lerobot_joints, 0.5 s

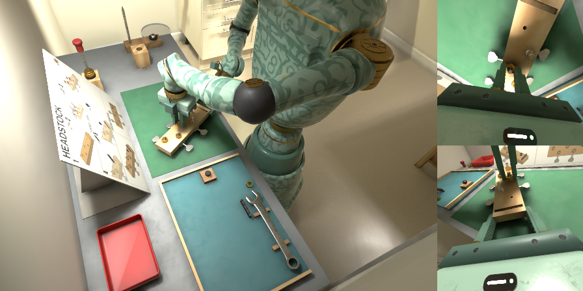R joints -5 36 -47 133 -16 -43 -124, 354 -64 25, 79 50 -34, 54 -84 0, 63. L joints 97 7 -107 85 118 -88 138, 464 -9 56, 0 1 -100, -58 81 1, 18. Torso joints 348. Base. Camera 642 603 751, -29 -54 -79, -90 42 5
{"right_j1.pos": -5.0, "right_j2.pos": 36.3, "right_j3.pos": -47.3, "right_j4.pos": 133.4, "right_j5.pos": -15.8, "right_j6.pos": -43.4, "right_j7.pos": -124.4, "right_grip.pos": 57, "left_j1.pos": 97.4, "left_j2.pos": 7.0, "left_j3.pos": -106.9, "left_j4.pos": 84.6, "left_j5.pos": 118.3, "left_j6.pos": -87.8, "left_j7.pos": 138.1, "left_grip.pos": 16, "t1.pos": 348.1, "forward.pos": 0.0, "left.pos": 0.0, "turn_left.pos": 0.0}

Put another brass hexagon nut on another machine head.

{"right_j1.pos": -4.9, "right_j2.pos": 36.3, "right_j3.pos": -47.4, "right_j4.pos": 133.3, "right_j5.pos": -15.8, "right_j6.pos": -43.3, "right_j7.pos": -124.4, "right_grip.pos": 48, "left_j1.pos": 91.2, "left_j2.pos": 8.5, "left_j3.pos": -98.7, "left_j4.pos": 84.7, "left_j5.pos": 114.6, "left_j6.pos": -96.3, "left_j7.pos": 82.3, "left_grip.pos": 0, "t1.pos": 348.1, "forward.pos": 0.0, "left.pos": 0.0, "turn_left.pos": 0.0}
